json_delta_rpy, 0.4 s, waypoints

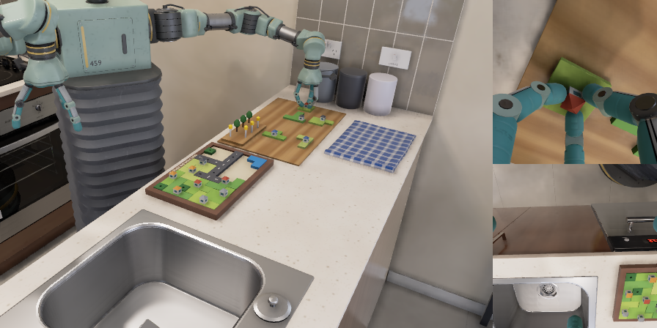R 424 -222 234, 0 0 -100, 0 100 0, 142, tips 0 -82 147, 71 41 147, -71 41 147. L 196 735 31, 0 0 -100, 100 3 0, 19, tips 0 17 147, 15 -9 147, -15 -10 147. Base. Camera 1512 -333 694, -74 45 -49, 50 87 5

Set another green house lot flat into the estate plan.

{"right": {"position": {"x": -0.2, "y": 0.0, "z": 0.1}}, "left": {"position": {"x": 0.1, "y": 0.3, "z": 1.0}, "grip": 0.01, "thumb": {"thumb_x": 0.0, "thumb_y": -3.2, "thumb_z": -2.1}, "index": {"index_x": -5.6, "index_y": 3.6, "index_z": -3.1}, "middle": {"middle_x": 7.2, "middle_y": 5.2, "middle_z": -3.6}}, "base": {"forward": 0.0, "left": 0.1, "turn_left": 0.0}}
